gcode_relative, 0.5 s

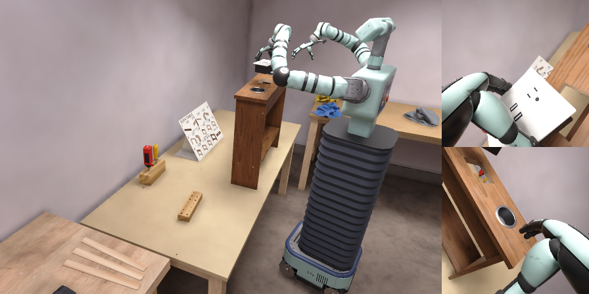R 440 -228 1376, 1 -3 -100, 85 53 -1, 81, tips 13 -21 98, 18 99 98, 3 100 99. L 521 125 1392, -2 -8 -100, -100 1 1, 81, tips 13 13 102, 18 -87 105, 4 -76 106. Base. Camera -263 1682 1787, 49 -73 -47, -82 -58 4

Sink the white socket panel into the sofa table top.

T1 G91 G1 X0.1 Y-0.4 Z-0.1
T2 G91 G1 X-0.5 Y0.1 Z-0.1 A0.0 B0.0 C0.0 S66.9
M100 (base) 36.6 -115.1 9.9
